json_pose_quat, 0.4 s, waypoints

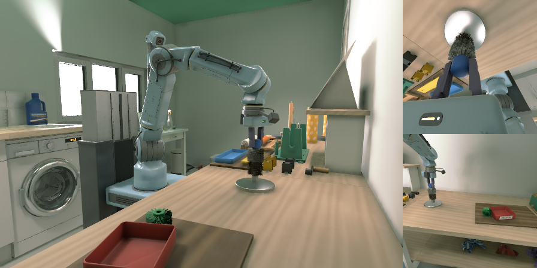R 547 -89 968, 0 0 -100, -42 -91 0, 31. Camera 748 -856 1091, -45 89 -12, 89 45 0
{"arm": {"position": [0.547, -0.089, 0.968], "rotation": [0.002, 0.977, -0.214, 0.003], "gripper": 0.031}}

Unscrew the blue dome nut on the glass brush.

{"arm": {"position": [0.548, -0.088, 0.969], "rotation": [0.004, 0.980, -0.200, 0.005], "gripper": 0.042}}
